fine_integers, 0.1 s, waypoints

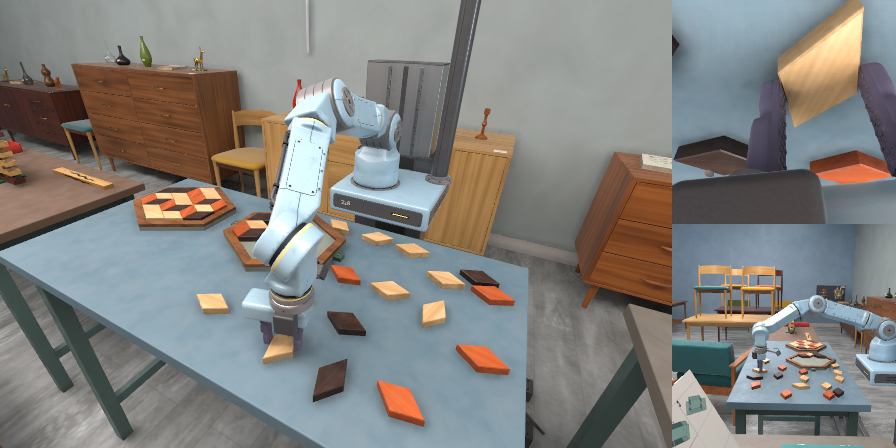R 731 126 26, 0 0 -100, 27 -96 0, 41. Base. Camera 1046 362 469, -78 -40 -49, -47 88 2
73108,12639,2598,31087,4302,-17,4143,0,0,0

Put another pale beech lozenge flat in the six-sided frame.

73107,12637,2798,31137,4300,37,3219,0,2,0
